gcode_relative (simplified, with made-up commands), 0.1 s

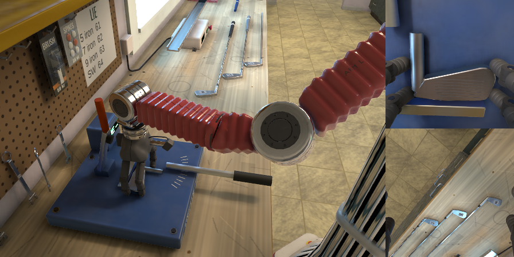R 471 16 479, 0 0 -100, 0 100 0, 126, tips 18 -74 147, 18 74 147, -18 74 147, -18 -74 147. L 354 678 55, 0 0 -100, -77 64 0, 83, tips 19 49 147, 18 -49 147, -18 -48 147, -18 53 146. Camera -190 850 639, 68 -41 -60, -50 -86 2

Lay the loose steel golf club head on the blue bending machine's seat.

T2 G91 G1 X-0.1 Y0.3 Z2.1 A0.0 B0.0 C0.0 S97.0
T2 M100 (thumb) -0.2 4.8 0.0
T2 M100 (index) 0.0 -4.0 0.0
T2 M100 (middle) 0.0 -5.9 0.0
T2 M100 (ring) 0.0 4.6 0.5
